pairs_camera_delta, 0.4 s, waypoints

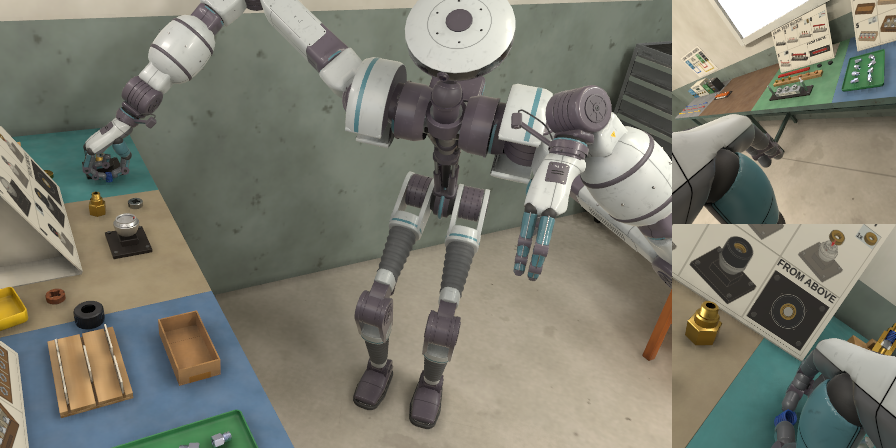R -636 -128 1770, -8 85 52, -89 17 -42, 4, tips 25 38 132, 27 72 134, 9 54 88. L 345 41 1135, -8 85 52, 34 -46 82, 119, tips 21 14 152, 30 -130 154, 6 -130 154. Base. Camera 1675, 8 -85 -52

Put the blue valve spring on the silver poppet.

R: position x=+2 y=-43 z=-22 rotation rx=+0.2 ry=-0.2 rz=+0.4 grip=-4 thumb thumb_x=+0 thumb_y=+6 thumb_z=-2 index index_x=+0 index_y=-7 index_z=-1 middle middle_x=+0 middle_y=+0 middle_z=-7 | L: position x=+0 y=+0 z=+0 | base forward=+0 left=+0 turn_left=+0.0
